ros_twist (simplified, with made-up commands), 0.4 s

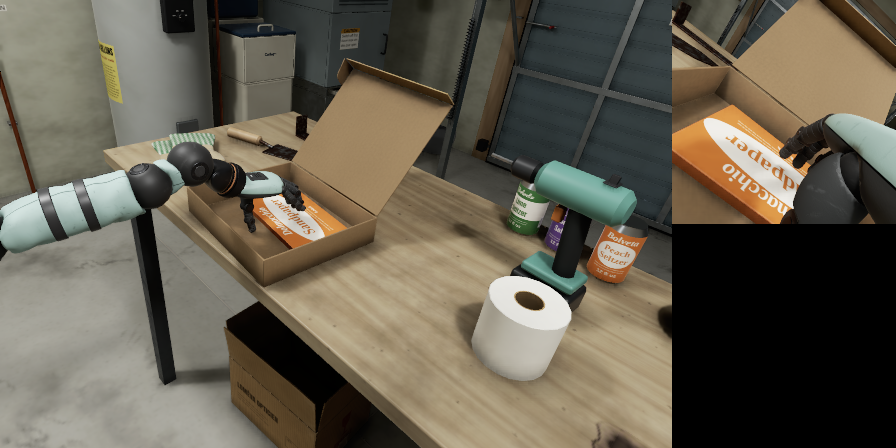R 512 -57 35, 32 -3 -95, 94 -7 32, 88, tips 15 -5 124, 25 98 125, 5 98 125, -15 98 122, -38 95 107. Base. Camera 6 -716 536, 62 58 -53, 72 -69 9

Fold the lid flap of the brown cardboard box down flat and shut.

twist: {linear: {x: 0.000, y: -0.001, z: 0.036}, angular: {x: 0.00, y: 0.00, z: 0.00}}
gripper: {position: 0.084}
thumb: {thumb_x: 0.000, thumb_y: 0.010, thumb_z: 0.001}
index: {index_x: 0.000, index_y: -0.006, index_z: 0.001}
middle: {middle_x: 0.000, middle_y: -0.003, middle_z: 0.000}
ring: {ring_x: 0.000, ring_y: -0.010, ring_z: 0.000}
little: {little_x: 0.002, little_y: -0.007, little_z: 0.005}
cmd_vel: {linear: {x: 0.000, y: 0.000}, angular: {z: 0.000}}
